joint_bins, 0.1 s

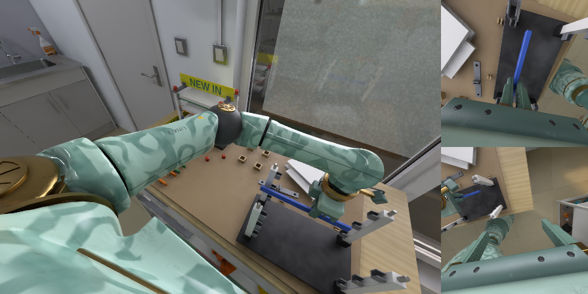R joints 136 68 -110 127 155 -120 98, 324 -298 411, 0 0 -100, 0 -100 0, 110. L joints 81 -1 -95 77 111 -101 25, 422 -67 173, -1 1 -100, -100 -7 1, 7. Torso joints 453. Base. Head 34 45. Camera 100 45 643, 58 40 -71, 57 -82 0

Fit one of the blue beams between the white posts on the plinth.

128 128 128 128 128 128 128 255 124 122 128 118 124 130 123 0 128 128 128 128 128 128
